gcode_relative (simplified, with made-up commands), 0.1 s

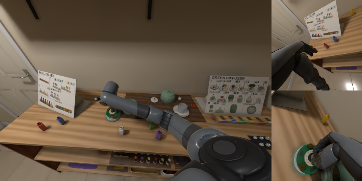R 620 -73 84, -23 0 -97, 97 -1 -23, 12, tips 17 31 123, 25 60 125, 6 59 124, -14 43 56. L 427 428 291, -1 1 -100, -100 0 1, 96, tips 17 13 122, 29 -106 123, 6 -107 125, -18 -107 121. Base. Head -25 38. Camera 129 -36 611, 71 -34 -62, -43 -90 0

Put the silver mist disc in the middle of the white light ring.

T1 G91 G1 X0.3 Y-0.1 Z-1.0 A-0.1 B0.3 C0.0 S0.0
